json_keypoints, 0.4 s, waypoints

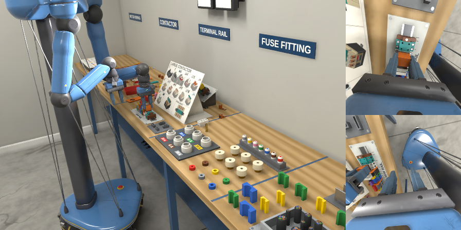R 218 -73 1002, 6 6 -100, -87 -48 -8, 39. L 371 13 931, 2 -3 -100, -88 -47 -1, 31. Base. Camera 679 -1817 1623, -8 92 -38, 100 5 -8
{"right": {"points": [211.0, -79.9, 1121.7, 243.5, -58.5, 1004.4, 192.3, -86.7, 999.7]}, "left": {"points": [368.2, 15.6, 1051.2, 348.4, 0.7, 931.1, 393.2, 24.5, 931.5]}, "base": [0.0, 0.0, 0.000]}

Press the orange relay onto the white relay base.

{"right": {"points": [214.8, -78.4, 1121.1, 246.9, -57.2, 1003.7, 195.6, -85.4, 999.3]}, "left": {"points": [369.9, 18.8, 1045.9, 364.9, 14.2, 925.7, 382.6, 23.4, 926.2]}, "base": [0.0, -0.2, 0.000]}
